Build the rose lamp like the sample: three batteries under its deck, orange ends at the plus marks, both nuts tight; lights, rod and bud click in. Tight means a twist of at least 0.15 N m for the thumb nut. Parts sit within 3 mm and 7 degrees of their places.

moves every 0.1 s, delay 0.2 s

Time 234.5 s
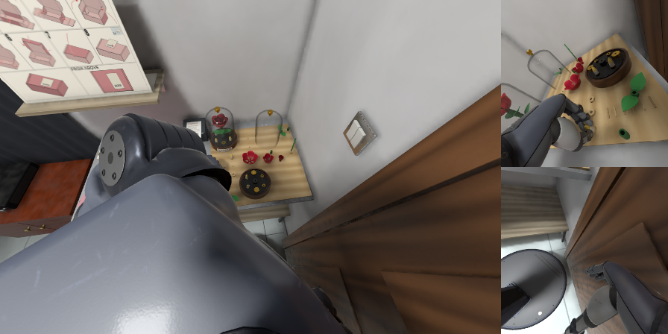C560 R547685218467590473560542568096t515488623i521606624m504606625r487607622l472604602e502612153 L461677340508600504413509452003t515464624i524446626m506447625r491460560l479461554e411605259 E551560

L516479499
L529476498
L543475498m500502499r500498499e511513503
L552476498e514518509
L557479498e513518517
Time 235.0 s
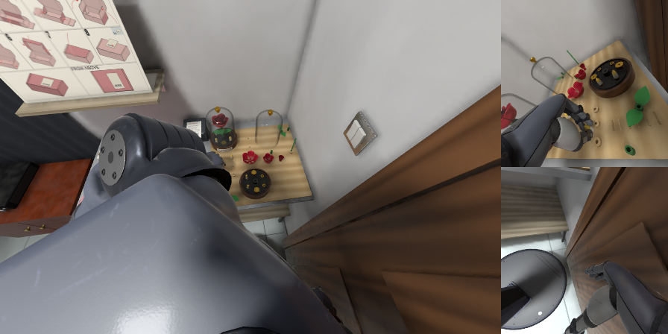C560 R547685218467590473560542568096t515488623i521606624m504606625r487607622l472604602e502612153 L468669340508600504413509452002t515464624i524446626m506447625r490459558l478459553e410604259 E551560

L558483497
L558488497e527527520
L557494497e527525524
L550505498e528521519
L538515499e523515514
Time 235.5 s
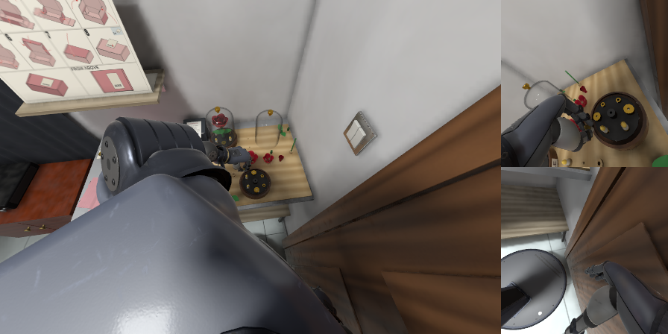C560 R547685218467590473560542568096t515488623i521606624m504606625r487607622l472604602e502612153 L498659338508600504413509452002t515464624i524446626m506447625r490458558l479459553e421616267 E551560

L521519499t501493498i498504498l500499499e508506512
L507517499t501492498i498505498m500503499r500500499e499500507
L500510499t501493498m500502499
Lt501494499i499504499m500502500
L500501500
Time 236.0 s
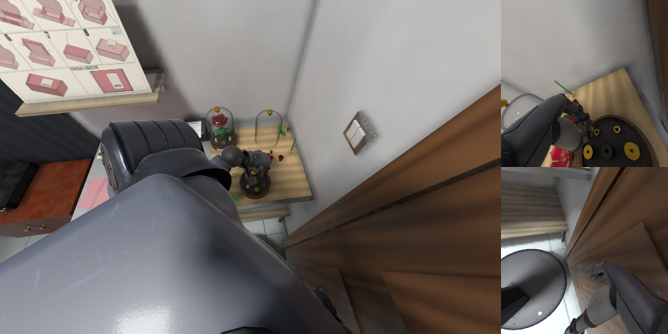C560 R547685218467590473560542568096t515488623i521606624m504606625r487607622l472604602e502612153 L515665337508600504413508452002t515463624i524446625m506447625r490458558l478459552e429622274 E551560

Li499504498r500500501
L500500500t501494498
hold
hold
hold
